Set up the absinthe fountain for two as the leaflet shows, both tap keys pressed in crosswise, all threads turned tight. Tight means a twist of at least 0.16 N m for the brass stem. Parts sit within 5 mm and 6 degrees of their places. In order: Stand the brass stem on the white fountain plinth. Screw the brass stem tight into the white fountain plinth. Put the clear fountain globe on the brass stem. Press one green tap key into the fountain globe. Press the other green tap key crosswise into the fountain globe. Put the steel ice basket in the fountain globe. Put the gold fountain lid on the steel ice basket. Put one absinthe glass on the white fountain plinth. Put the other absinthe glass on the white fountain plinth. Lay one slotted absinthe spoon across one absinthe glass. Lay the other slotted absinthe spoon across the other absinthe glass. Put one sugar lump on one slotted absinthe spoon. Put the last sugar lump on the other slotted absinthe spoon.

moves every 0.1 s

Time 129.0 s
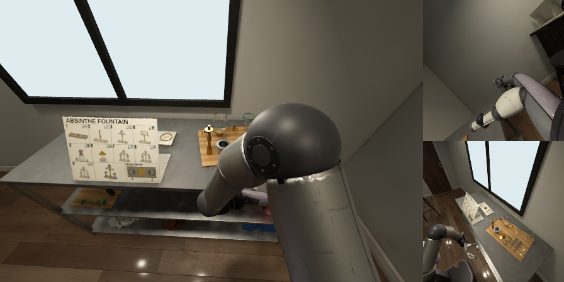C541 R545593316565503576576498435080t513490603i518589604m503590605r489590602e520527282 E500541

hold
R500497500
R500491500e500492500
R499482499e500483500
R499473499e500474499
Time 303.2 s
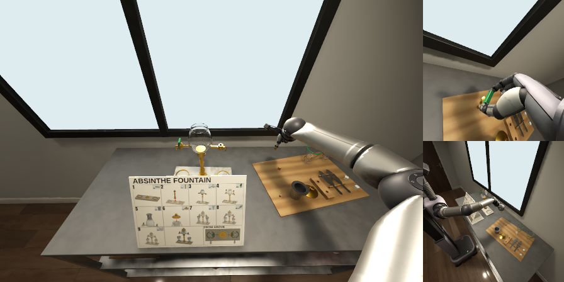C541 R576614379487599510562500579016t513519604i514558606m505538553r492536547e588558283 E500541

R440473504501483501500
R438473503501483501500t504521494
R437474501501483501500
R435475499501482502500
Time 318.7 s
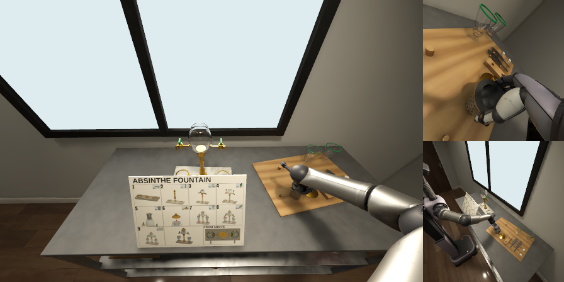C541 R605654344498600507598500521065t513501604i518582605m503576605r490574602e599571273 E500541

Rt500503501i499496501m500501500
Rt500502500i500499500
Rt500501500i501501500r500501500
Rt500499500i501502500m500502500r500503500
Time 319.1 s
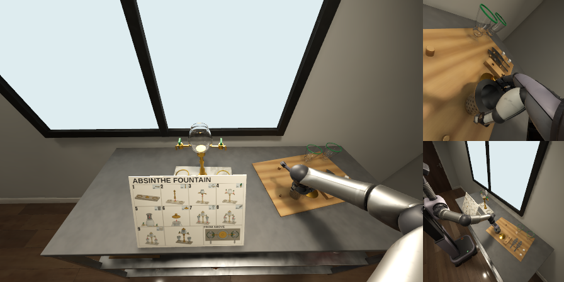C541 R605654344498600507598500521068t512500604i518583605m503577605r490574602e599571273 E500541

Rt500498500i500503500m500503500r500504500
Rt500496500i500504500m500505500r500505500
Rt501489498i500506499m500511500r500513500
Rt501491499i500504500r500512500
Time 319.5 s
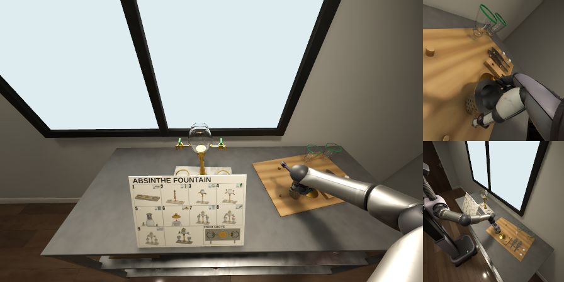C541 R605654344498600507598500521078t512495604i518588604m503583606r489581603e599571273 E500541

hold
Rt500499500
Ri499500500r500501500
hold
R499499499
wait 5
R499498500
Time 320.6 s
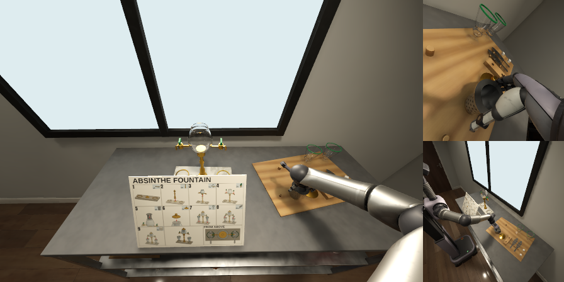C541 R605654344498600507598500521080t513489603i517590604m503589605r489590602e599571273 E500541

R499492499
R499485499
R499480498
R500477498
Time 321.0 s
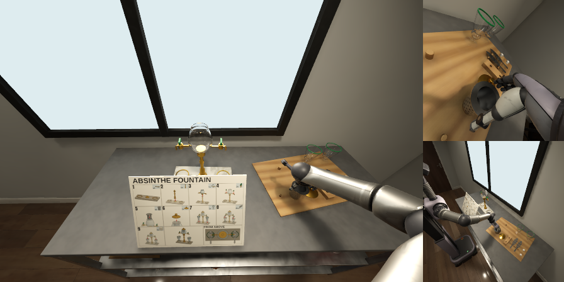C541 R605650343499600507598500521080t513489603i517590604m503589605r489590602e599570271 E500541

R500476498
R499475498
R499475498
R499477498
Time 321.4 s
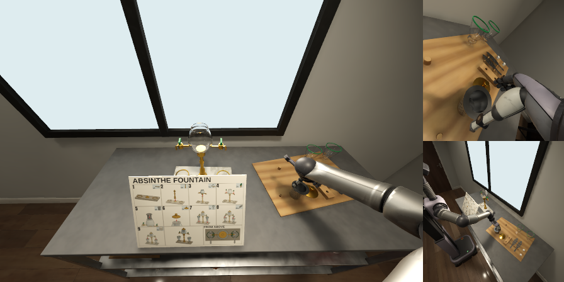C541 R605642343498600507598500520080t513489603i517590604m503589605r489590602e601568268 E500541

R499483499
hold
hold
hold
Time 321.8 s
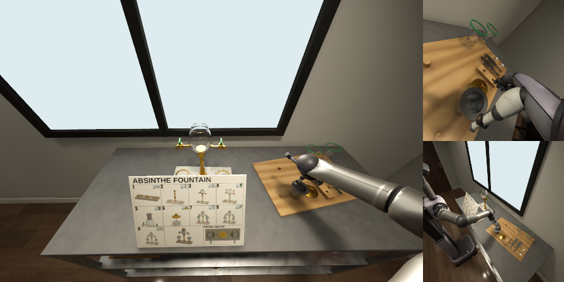C541 R605639343498600507598500521080t513489603i517590604m503589605r489590602e601567267 E500541

hold
R500506500
R501514500
R501521501
R501524501
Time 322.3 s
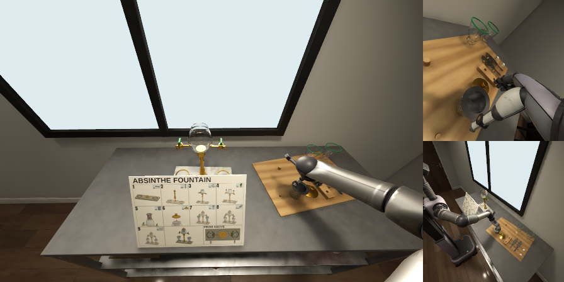C541 R605643343498600507598500520080t513489603i517590604m503589605r489590602e601568268 E500541

R500524501
R500523501
R499522501
R499520501
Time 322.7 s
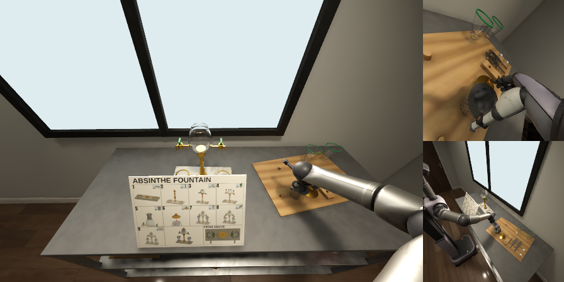C541 R605651344498600507598500521080t513489603i517590604m503589605r489590602e599569271 E500541

R499514500
hold
hold
Rt500504501i500493502m500496500r500496500
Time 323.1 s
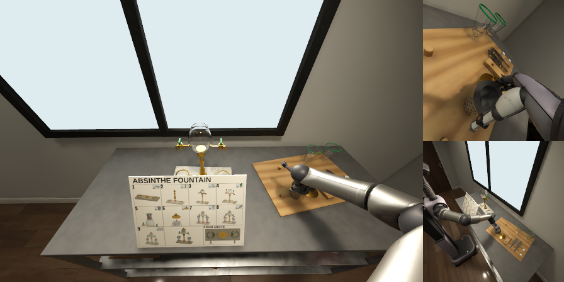C541 R605654344498600507598500521080t513489603i517590604m503589605r489590602e598571273 E500541

Rt500512502i500491502m500488500r500488500
Rt500509501
Rt500501500i500495500m500496500r500496500
Rt499500500i501500500r500497500
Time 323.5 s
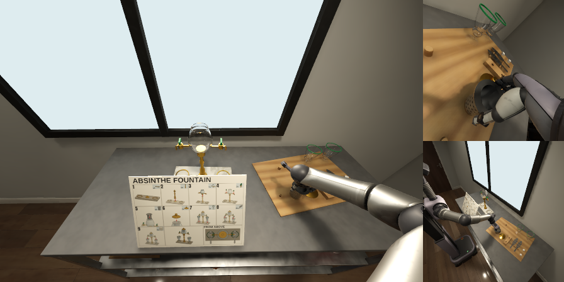C541 R605654344498600507598500521071t513497605i517582606m503579605r489579602e599571273 E500541

Rt500508502i500497501m501500500
R499498499t500518502i500494501m500496500
Rt501520502i499489502m500495500
Rt501517501i499488502
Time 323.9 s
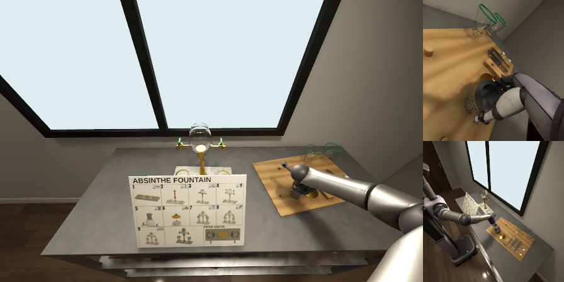C541 R605654344498600507598500521067t512501606i518583605m503577605r490577603e599570273 E500541

Rt501516500i499485502m500496500r500499500
R499499500t501515500
hold
Rm500498500
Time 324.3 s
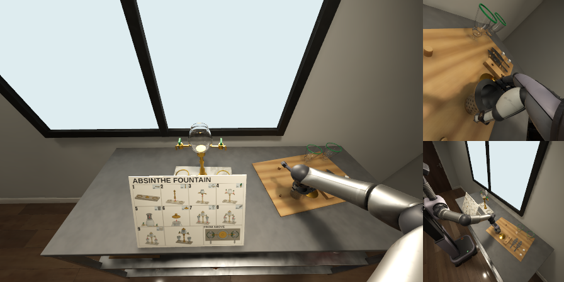C541 R605654344498600507598500521065t513501605i518582606m503576606r490577603e598570273 E500541

hold
hold
R499490499
R498480500
R491469503500497500500
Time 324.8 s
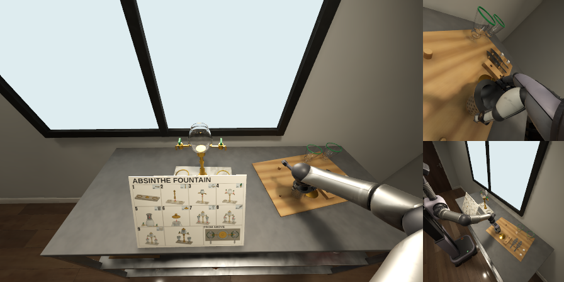C541 R605652344499600507598500520065t513501605i518582606m503576606r490577603e599570272 E500541

R482463506500493500500e503492493
R472459510500489500500
R464457513500486500500
R457454515500484500500
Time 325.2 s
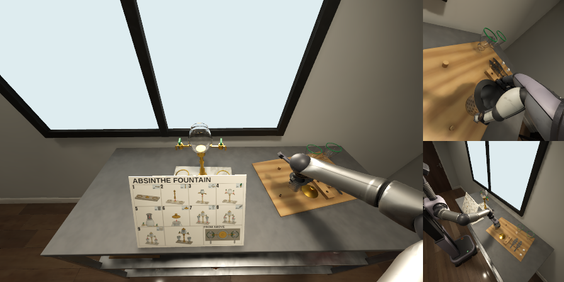C541 R597639347497600507595500532065t513501605i518582606m503576606r490577603e599566270 E500541

R454452515500484500500
R453452514500484500500
R453452513500484500500
R451450513500484500500t499515500
